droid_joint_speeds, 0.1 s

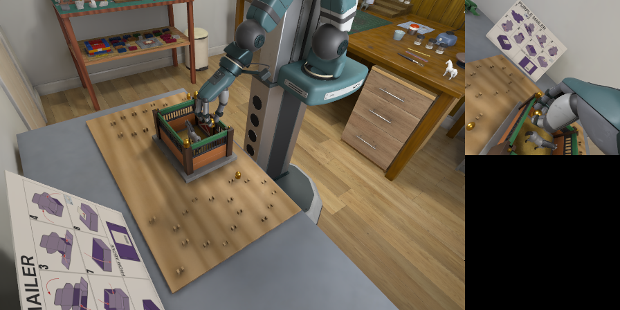R joints 88 9 131 0 1, 93 -472 190, 2 -5 -100, 2 -100 5, 10, tips 16 33 124, 24 58 125, 7 57 125. Torso joints 607. Base. Camera 609 -786 653, -56 43 -70, 56 83 6

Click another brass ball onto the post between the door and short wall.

[0.44, -0.32, 0.39, -0.01, 0.00, 1.00, 0.000, 0.000, 0.000, 0.000, 0.000, 0.000, 0.000, 0.000, 0.000, 0.000, 0.000, 0.000, 0.00]
